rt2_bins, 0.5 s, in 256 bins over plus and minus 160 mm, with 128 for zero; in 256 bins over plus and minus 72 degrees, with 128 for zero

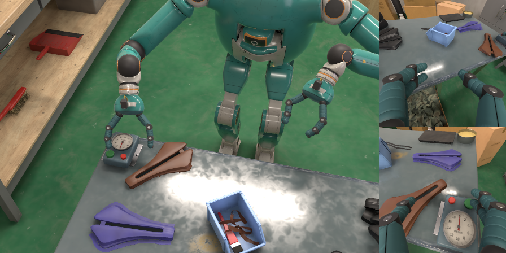R 669 -313 83, 73 19 -65, 25 -97 0, 109, tips 0 -64 146, 12 63 147, -12 63 147. L 538 170 148, 74 -35 -58, -42 -91 0, 60, tips 0 39 146, 12 -38 147, -12 -38 147. Camera 1410 85 1089, -63 -18 -75, -25 97 -2

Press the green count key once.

0 132 129 112 128 128 128 33 128 128 128 128 128 128 128 128 128 128 128 128 128 128 128 133 128 128 128 128 128 128 128 128 128
